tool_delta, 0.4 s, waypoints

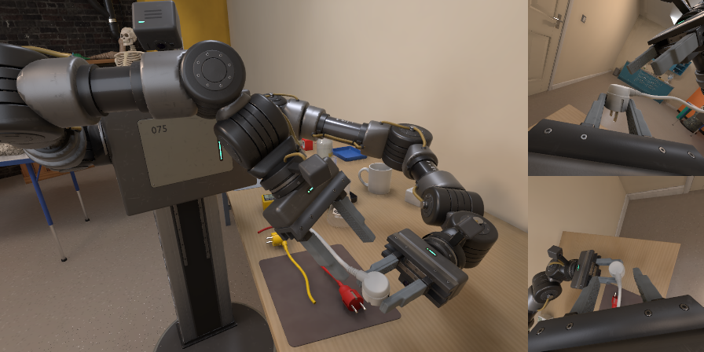R 102 256 344, 59 78 -19, -68 35 -65, 59. L 141 327 345, -88 4 -48, -47 -25 85, 36. Base. Camera 503, -2 37 93, 100 6 0

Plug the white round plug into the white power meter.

R503499548504499499497 L500500500500500500490 B500500500
